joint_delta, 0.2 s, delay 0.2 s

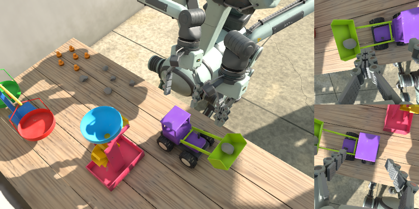R joints 110 -13 -90 72 -94 82 -92, 544 253 207, 42 13 -90, 1 -99 -14, 94. L joints -18 124 20 105 111 -69 26, 538 396 200, 25 6 -97, 0 -100 -6, 0. Torso joints 138. Camera 958 588 876, -41 -45 -79, -65 76 -9

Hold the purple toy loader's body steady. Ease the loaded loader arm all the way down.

R491499493497493491499500 L494499499501496508501500
